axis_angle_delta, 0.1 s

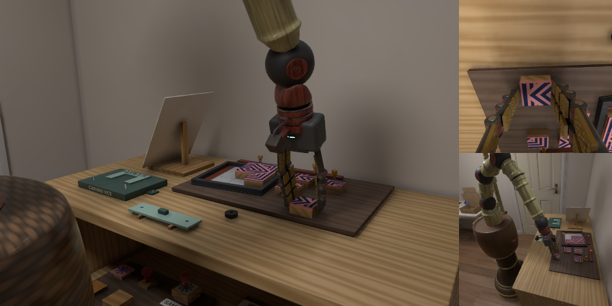R 636 -89 49, 30 5 -95, -16 99 0, 53. Base. Camera 14 -480 319, 70 68 -24, 69 -72 -1

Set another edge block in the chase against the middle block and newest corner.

position: 0.0 0.0 0.0; rotation: 0.12 -0.99 0.07 0.1; gripper: 4.4
base: 0.0 0.0 0.0
